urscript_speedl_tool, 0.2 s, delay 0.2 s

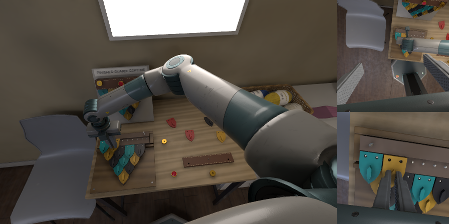R -267 704 375, 0 100 0, 99 0 11, 9. L -361 78 376, 0 100 0, 93 0 37, 128. Base. Head -21 50. Camera 768, 0 77 64, 100 0 0

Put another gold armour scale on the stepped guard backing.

speedl(in_tool([-0.001, -0.001, 0.003, 0.00, 0.00, 0.00]), a=5) # right
rq_move(255) # right
speedl(in_tool([0.000, 0.000, 0.000, 0.00, 0.00, 0.00]), a=5) # left
rq_move(0) # left
set_base([0.000, 0.000, 0.00])
set_head([0.00, 0.00])
